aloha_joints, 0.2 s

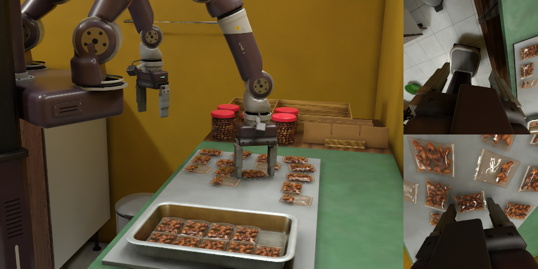R joints 41 29 53 75 0 24 -96, 346 -439 827, -1 0 -100, 82 -57 -1, 74. L joints -37 40 -2 119 0 22 37, 349 -31 919, 0 0 -100, 0 -100 0, 94. Torso joints 734. Base. Camera -606 -1205 1248, 68 68 -26, 71 -70 1
[-0.650, 0.699, -0.026, 2.085, 0.000, 0.385, 0.650, 1.00, 0.716, 0.503, 0.919, 1.306, -0.006, 0.419, -1.679, 0.79, 0.734, 0.000, 0.000, 0.000]

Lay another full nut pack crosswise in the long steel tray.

[-0.650, 0.700, -0.027, 2.084, 0.000, 0.386, 0.650, 1.00, 0.717, 0.506, 0.917, 1.304, -0.006, 0.422, -1.680, 0.60, 0.734, 0.000, 0.000, 0.000]
